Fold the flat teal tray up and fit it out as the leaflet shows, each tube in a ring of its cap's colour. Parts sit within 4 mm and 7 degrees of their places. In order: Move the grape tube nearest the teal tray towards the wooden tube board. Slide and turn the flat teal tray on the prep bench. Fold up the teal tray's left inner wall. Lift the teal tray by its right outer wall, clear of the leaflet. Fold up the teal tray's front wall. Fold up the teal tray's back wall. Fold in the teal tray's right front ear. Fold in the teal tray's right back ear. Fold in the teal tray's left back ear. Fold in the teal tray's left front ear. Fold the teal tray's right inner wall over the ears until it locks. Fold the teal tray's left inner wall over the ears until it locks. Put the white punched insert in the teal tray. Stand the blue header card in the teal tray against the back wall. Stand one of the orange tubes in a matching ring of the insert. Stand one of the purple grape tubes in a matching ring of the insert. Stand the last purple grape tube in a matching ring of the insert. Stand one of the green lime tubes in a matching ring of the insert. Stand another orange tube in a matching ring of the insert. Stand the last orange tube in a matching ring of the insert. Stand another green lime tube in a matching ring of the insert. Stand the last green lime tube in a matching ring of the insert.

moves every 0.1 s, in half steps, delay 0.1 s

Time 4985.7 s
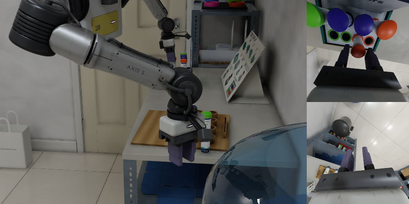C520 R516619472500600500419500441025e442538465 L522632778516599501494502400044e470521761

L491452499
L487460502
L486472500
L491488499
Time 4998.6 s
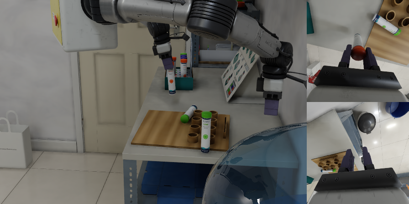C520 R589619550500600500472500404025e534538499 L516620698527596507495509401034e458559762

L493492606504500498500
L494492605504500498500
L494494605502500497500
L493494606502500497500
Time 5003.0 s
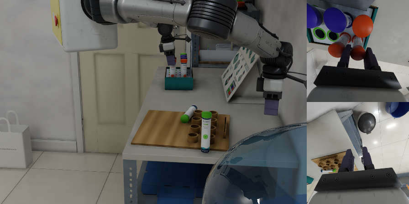C520 R589619550500600500472500404025e534538499 L522637767517598502495503400038e441555767

L500488500
L500468500
L496450500
L488440497
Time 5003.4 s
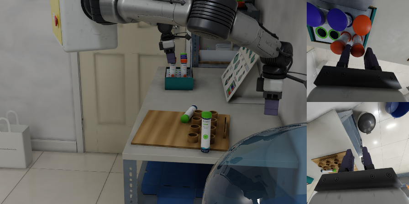C520 R589619550500600500472500404025e534538499 L522631767518598502495503400039e439552768

L485450474
L498470435e499486502
L510488405500500500503e520496498
L514494394e531506496
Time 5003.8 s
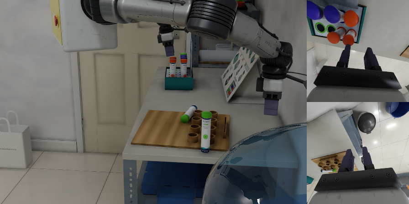C520 R589619550500600500472500404025e534538499 L521623755518598502495503400039e438549768

L514496394499500502504e538506495
L514496394
L516496395498500499506
L515496392
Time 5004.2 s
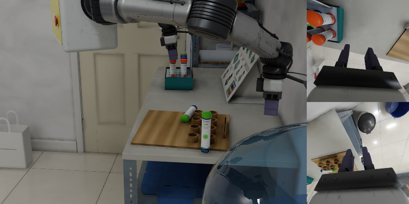C520 R589619550500600500472500404025e534538499 L524622731517598502495503400045e447552767

L514496394
L516496395e570514478
L514496394e576512472
L514496394
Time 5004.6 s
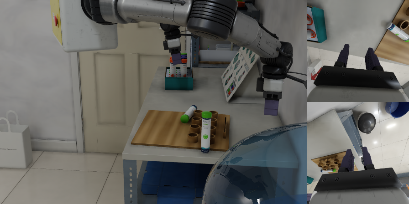C520 R589619550500600500472500404025e534538499 L527621708518598502495503400045e462555762

L514496394499500502504
L514496394
L516496395498500499505
L516496395e580516443
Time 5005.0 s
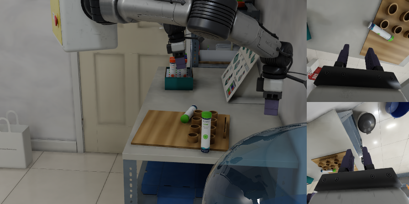C520 R589619550500600500472500404025e534538499 L530620685517598501495502400050e478560752

L514496394e579514436
L514494394e576516430
L514496394498500499503e572516425
L514496394
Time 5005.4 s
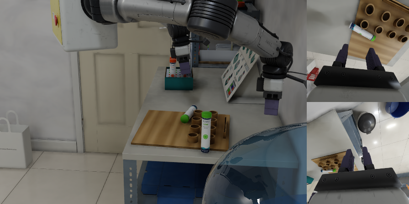C520 R589619550500600500472500404025e534538499 L533619662518598501495502400053e495563737

L514496394
L514496394499502502500
L516496395
L516494395e549502406
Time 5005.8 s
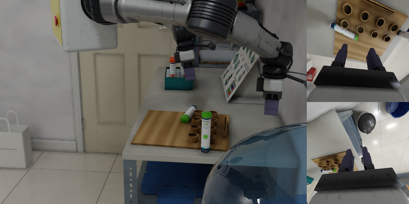C520 R589619550500600500472500404025e534538499 L536618639517599500495501400053e508567717

L514494394498500499504
L514494394
L514496394498500499505
L514496394
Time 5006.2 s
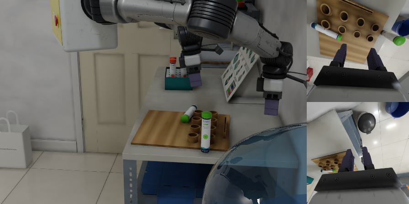C520 R589619550500600500472500404025e534538499 L539617616517599500495501400058e516568696

L515496396
L513496395e512494397
L513500400e507492398
L513506411
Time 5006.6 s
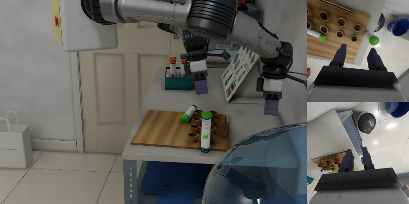C520 R589619550500600500472500404025e534538499 L542617593517599500495501400058e518567673

L509518435498500499503
L505530465
L502530489
hold
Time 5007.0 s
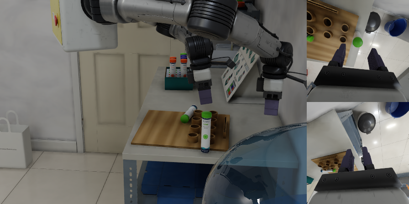C520 R589619550500600500472500404025e534538499 L543622583517598499495500400061e517570663

L502502501
hold
hold
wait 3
L500522500500500500497
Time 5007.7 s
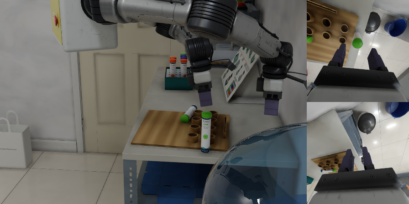C520 R589619550500600500472500404025e534538499 L543622584518598499495500400061e516570663

L499544502500500500495
L499552502
L499548502
L500542500
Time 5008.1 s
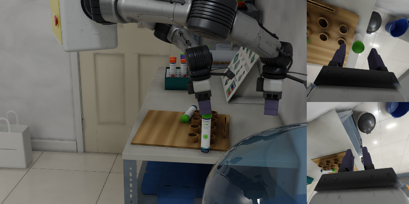C520 R589619550500600500472500404025e534538499 L543632584518598499495500400056e514575662

L500536500
L500522500e499504494
hold
hold
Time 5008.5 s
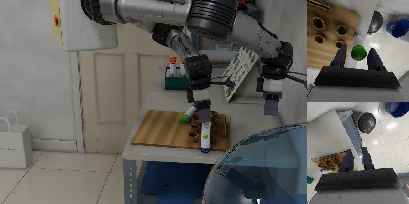C520 R589619550500600500472500404025e534538499 L543637584518598499495500400056e514577662

L500498500500500500474
hold
hold
hold
hold
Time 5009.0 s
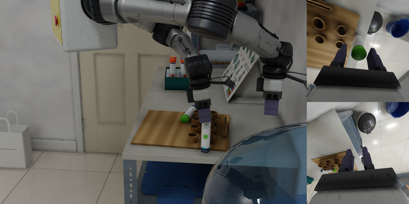C520 R589619550500600500472500404025e534538499 L543637584518598499495500400046e514577662

hold
hold
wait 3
L500478500500500500504
L499454502
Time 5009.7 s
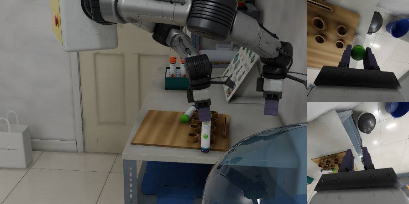C520 R589619550500600500472500404025e534538499 L543637584518598499495500400034e514576662

L499440516
L497436536
L493438561498500499500
L487440581e512470590
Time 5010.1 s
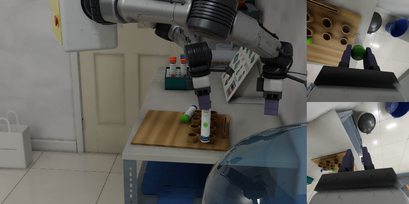C520 R589619550500600500472500404025e534538499 L543623589518598499495500400033e517571672

L487444593498500499500e507468599
L487444593e500468599
L488444591498500499500
L488444591
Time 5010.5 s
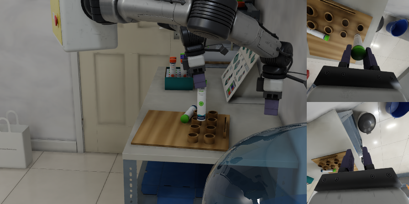C520 R589619550500600500472500404025e534538499 L540611609519598497494498400033e517564693

L487444593498500499500
L486446595
L487454598498500499500
L486462602e459470600
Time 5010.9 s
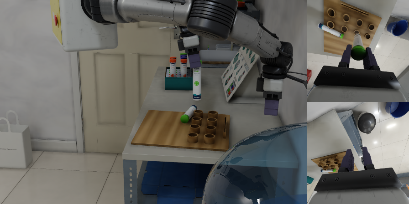C520 R589619550500600500472500404025e534538499 L537599629521598496494497400033e512558714

L484474605498500499500
L486484606
L486494606498500499500
L485498608499500497500
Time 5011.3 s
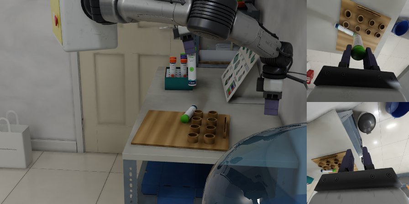C520 R589619550500600500472500404025e534538499 L534594651522597494494495400033e499555735

L485500608499498497500
L485500608498498499500e411488579
L485500608498500499500e404486575
L485500608498500499500e403484565
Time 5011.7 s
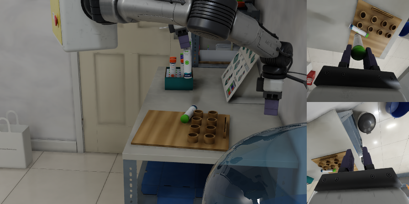C520 R589619550500600500472500404025e534538499 L531594675523597493495494400033e480553753

L485500608498500499500
L486500606498500499500
L486500606499500497500
L485500608499500497500
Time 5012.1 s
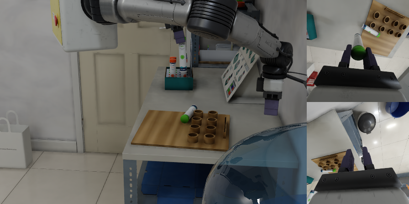C520 R589619550500600500472500404025e534538499 L528594698524597491494492400033e459550764

L483500607498500499500
L483500607497500498500
L485498608
L485498608
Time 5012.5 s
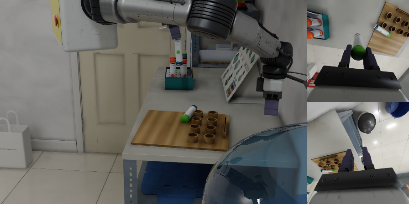C520 R589619550500600500472500404025e534538499 L524594722526596489494491401033e440548768

L486500606499498497500
L485500608
L485500608498500499500e454484502
L485500608498500499500
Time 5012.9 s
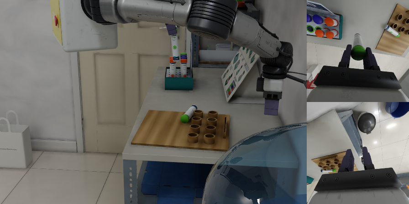C520 R588619550500600500472500404025e534538499 L521594745527596489494490401033e428545769

L486498606499500497500
L484500605498500499500
L485500608498500499500
L485502608499500497500
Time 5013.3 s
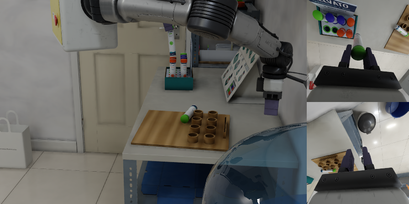C520 R589619550500600500472500404025e534538499 L518594769528595487494488401033e424544769

L485512604499500497500
L485530597499500497500
L490560569497500498500
L497586538
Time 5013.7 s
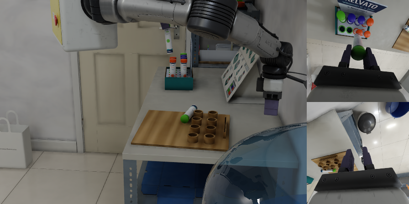C520 R589619550500600500472500404025e534538499 L515598791530594485493486401033e426547769

L506592513e529522499
L515582502501500498500
L524558499
L525538497
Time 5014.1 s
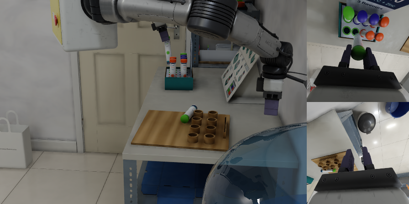C520 R589619550500600500472500404025e534538499 L517617794531594484493486401033e432552768

L518518497
hold
hold
hold
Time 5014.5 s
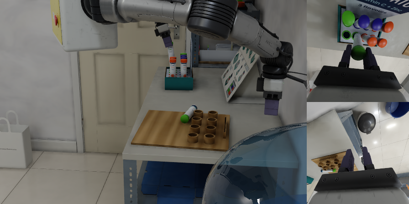C520 R589619550500600500472500404025e534538499 L520620793531594484493486401033e434553768

hold
hold
hold
L499508502
L500518504500498500500
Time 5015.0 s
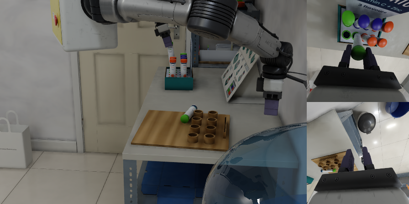C520 R589619550500600500472500404025e534538499 L520621794531594484493486401033e434554768

L499518506
L496512507
L495510504502500501500
L500510500503500502500
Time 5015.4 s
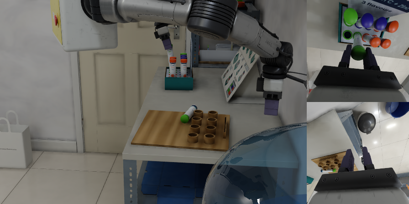C520 R589619550500600500472500404025e534538499 L519624795531594485494486401033e435555768

L508510491507500507500
L514510485511500512500
L518518483514500516500
L519528484514500516500
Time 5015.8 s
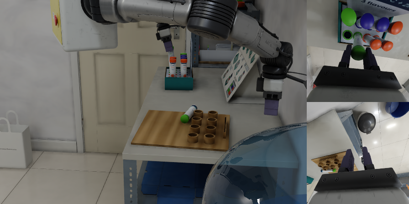C520 R589619550500600500472500404025e534538499 L522627792523597492495493400033e439556767

L515538488510500511500
L506540494506500506500
L498534499
L500522500
